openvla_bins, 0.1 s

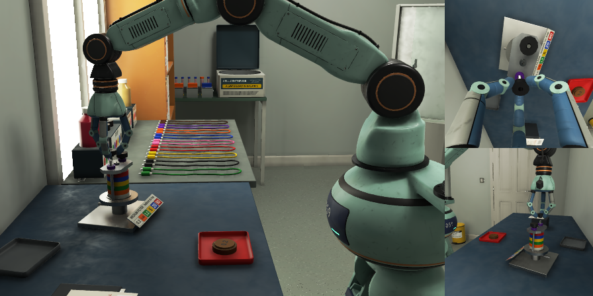R -283 6 1203, 0 97 26, 86 13 -49, 22, tips 0 -17 146, 19 11 146, -16 10 146. Base. Camera 516, 0 -96 -26

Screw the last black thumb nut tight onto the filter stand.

128 131 129 129 128 128 14 128 128 128 128 128 128 128 128 128 128 128 128
